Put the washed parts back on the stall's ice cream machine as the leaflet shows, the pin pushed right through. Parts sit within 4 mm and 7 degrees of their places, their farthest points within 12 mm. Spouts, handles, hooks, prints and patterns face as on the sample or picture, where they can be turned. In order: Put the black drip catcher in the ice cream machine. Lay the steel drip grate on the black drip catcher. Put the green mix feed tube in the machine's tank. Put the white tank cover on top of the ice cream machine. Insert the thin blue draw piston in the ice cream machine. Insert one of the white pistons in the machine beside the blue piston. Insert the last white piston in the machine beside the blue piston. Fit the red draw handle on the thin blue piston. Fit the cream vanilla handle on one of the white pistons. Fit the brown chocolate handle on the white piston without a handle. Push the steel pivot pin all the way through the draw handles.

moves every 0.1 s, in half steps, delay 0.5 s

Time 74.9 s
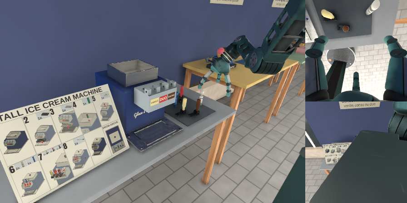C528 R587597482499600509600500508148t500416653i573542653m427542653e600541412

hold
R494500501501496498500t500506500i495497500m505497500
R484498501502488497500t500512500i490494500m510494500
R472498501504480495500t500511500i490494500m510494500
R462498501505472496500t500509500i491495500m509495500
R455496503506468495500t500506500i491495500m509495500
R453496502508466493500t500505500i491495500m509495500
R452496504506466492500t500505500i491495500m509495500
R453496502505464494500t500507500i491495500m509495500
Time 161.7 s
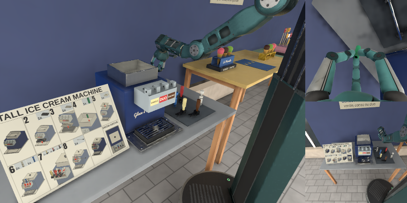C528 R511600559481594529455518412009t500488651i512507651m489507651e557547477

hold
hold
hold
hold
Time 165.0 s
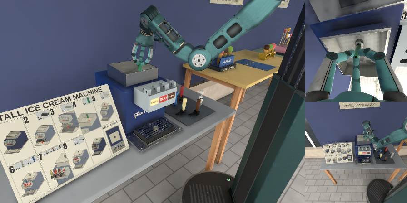C528 R486569483481598509500509400009t500488651i512507651m489507651e550549443

R500522500500498500500m534482470
R502528500i466481470m534482470
R502536500m534482470
R500540500m534482471
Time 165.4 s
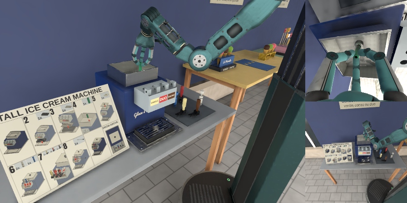C528 R487570483481598509500509400009t500488651i512507651m489507651e551549443

R500538500m534482471
R502528500
R502528500
hold
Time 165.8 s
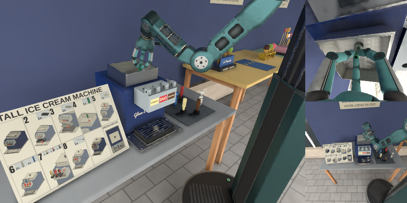C528 R486574483481598509500510400009t500488651i512507651m489506651e552551442

hold
R500514500498500498500t500514492i481489488m519489488
R498502498500500500500t500499500i499500500m501500500
R498500498i501500500m499500500
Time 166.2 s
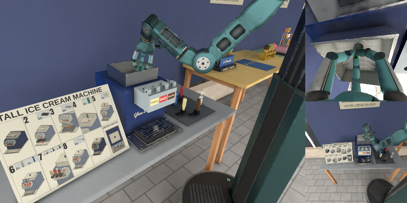C528 R486576483480597510500510401009t500488651i512507651m489507651e553551442

R498500498t500499500i501500500
R500494500t500499499i501500499m499501499
R500486500t500498499i501501499m498501499
R500468500t500491500i508504500m491505500
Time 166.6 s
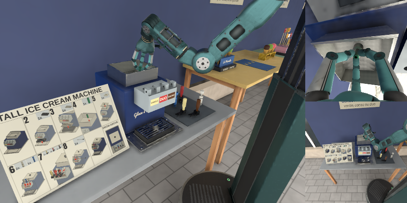C528 R486576483480597509500510400010t500487651i512507651m488507651e554552442

R496454498t500484501i513508501m486508501
R484448495498496504500t500485501i513507501m487507501
R471450492498494506500t500491501i508505501
R469460492498494504500t500496501
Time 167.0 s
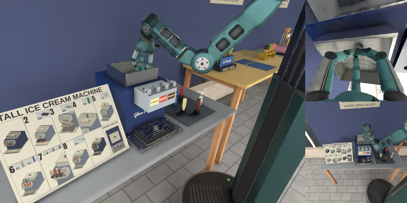C528 R486575483480597510500510401015t500485651i514508651m486508651e553552442

R476474494
R488488497
R496496498500500502500
hold
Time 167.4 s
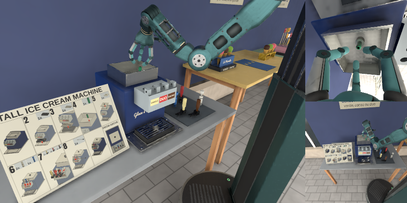C528 R484566482478597509502509400045t500469652i526515652m474515652e550549443

hold
B500500501
B504500507
B510500518
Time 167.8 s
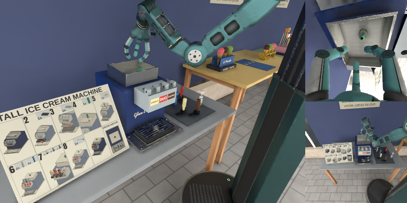C528 R480561481477597508503509400049t500467653i528516652m472516652e545545443

B517500532
R494502496 B523501546
B530502557
B535502566
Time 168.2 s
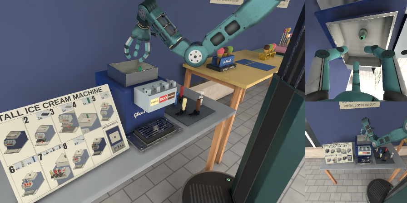C528 R480561481476597508504509400049t500467653i528516652m472516652e546545443

R496502496 B538502571
B540503576
B541503579
B541503578
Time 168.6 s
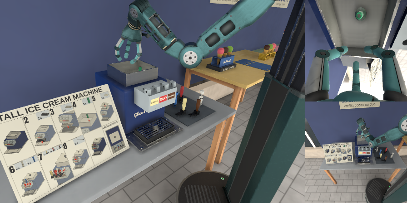C528 R468561466475597505514509401049t500467653i528516652m472516652e538545437

B540503575
B537503570
B533502563
B528502552
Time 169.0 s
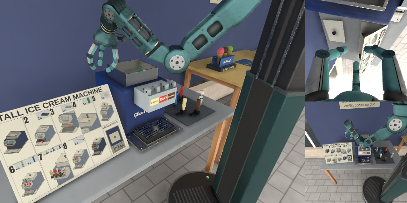C528 R446561432475597500534509406049t500467653i528516652m472516652e522545420

B522501541
R502498504 B515501528
R503498507 B507501514
B503501502
